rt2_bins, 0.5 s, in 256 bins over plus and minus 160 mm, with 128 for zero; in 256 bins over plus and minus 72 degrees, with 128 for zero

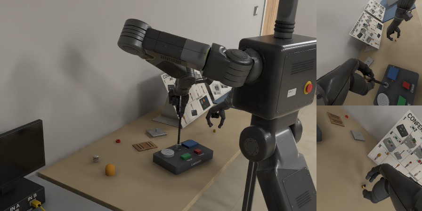R 436 -241 41, -1 0 -100, 90 43 -1, 30, tips 15 25 124, 24 70 125, 6 69 125, -10 41 66, -21 39 59. L 350 102 216, 0 1 -100, -84 54 1, 10, tips 15 -33 124, 24 -58 126, 6 -59 125, -10 -41 57, -22 -41 51. Base. Camera -694 1148 799, 70 -62 -35, -65 -76 5

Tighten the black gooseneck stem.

0 128 128 128 128 128 128 176 128 128 128 128 128 128 128 128 128 128 128 128 128 128 128 127 129 128 128 128 90 255 127 133 130 128 126 129 128 126 129 128 126 126 128 127 127 128 128 128
